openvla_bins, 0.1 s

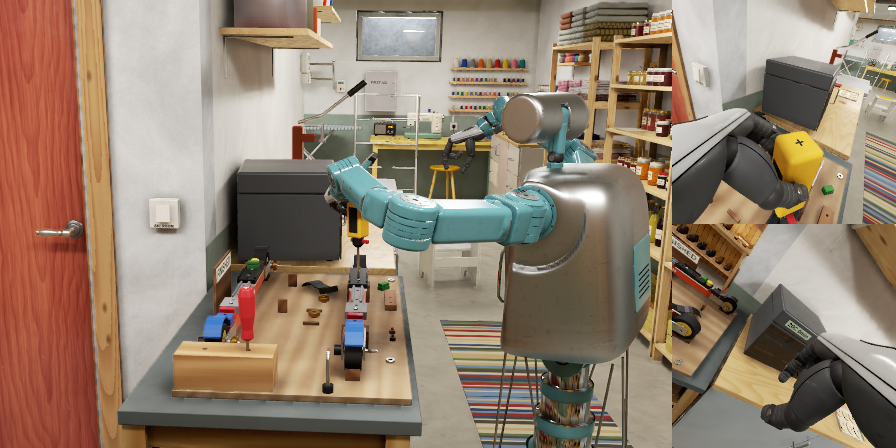R 361 -173 2147, -18 95 26, -93 -25 26, 21, tips 15 22 125, 15 72 126, 6 44 74. L 49 -31 1757, 51 53 68, 75 13 -65, 37, tips 15 -17 125, 24 -70 125, 7 -69 126. Base. Camera 1495, 1 -98 -21

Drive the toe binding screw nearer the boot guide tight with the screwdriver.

128 128 128 128 128 128 57 128 128 128 128 128 128 128 128 128 128 129 128 128 128 128 58 128 128 128 128 128 128 128 128 128 128 128 128
